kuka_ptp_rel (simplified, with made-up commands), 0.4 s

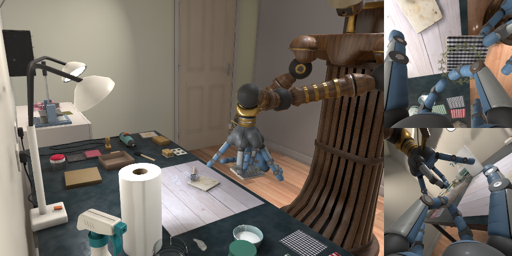R joints 46 45 -114 105 -75 -36 -67, 691 124 93, 76 62 17, 13 11 -98, 3, tips 0 -12 178, 115 0 177, 0 10 178, -115 0 177. L joints -40 74 74 82 -71 -103 3, 787 202 120, -1 0 -100, -77 -64 1, 13, tips 0 15 163, 131 0 170, 0 -17 163, -130 0 170. Torso joints 236. Camera 1395 973 568, -44 -85 -28, -89 45 2

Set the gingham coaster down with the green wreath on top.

R: PTP_REL {A1 0.01, A2 0.03, A3 0.01, A4 0.09, A5 0.13, A6 0.00, A7 -0.12}
R: GRIP(0.0)
L: PTP_REL {A1 -1.30, A2 -1.10, A3 1.25, A4 1.45, A5 0.55, A6 0.92, A7 -0.29}
L: GRIP(0.0)
